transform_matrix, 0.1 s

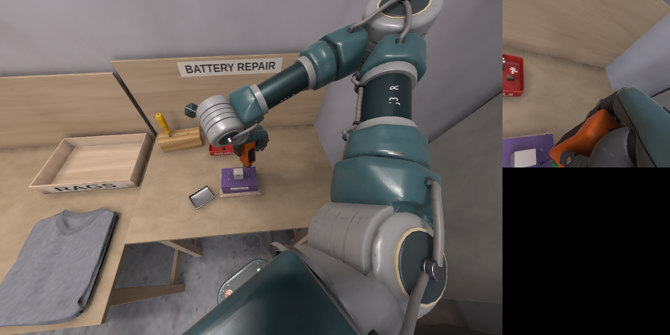R 401 -226 242, 0 0 -100, 40 -92 0, 33, tips 27 23 124, 17 73 125, 2 69 125, -12 66 120, -28 68 109. Base. Head -35 56. Camera 113 -45 650, 46 -31 -83, -57 -82 0
matrix: 0.917 0.399 -0.002 0.401 0.399 -0.917 -0.002 -0.226 -0.003 0.001 -1.000 0.242; gripper: 0.033; thumb: 0.027 0.023 0.124; index: 0.017 0.073 0.125; middle: 0.002 0.069 0.125; ring: -0.012 0.066 0.120; little: -0.028 0.068 0.109
base: 0.000 0.000 0.000
head: -0.604 0.979

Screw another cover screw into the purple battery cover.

matrix: 0.918 0.396 0.002 0.400 0.396 -0.918 0.004 -0.226 0.003 -0.003 -1.000 0.248; gripper: 0.018; thumb: 0.022 0.062 0.108; index: 0.019 0.046 0.117; middle: 0.004 0.058 0.120; ring: -0.012 0.064 0.120
head: -0.601 0.978
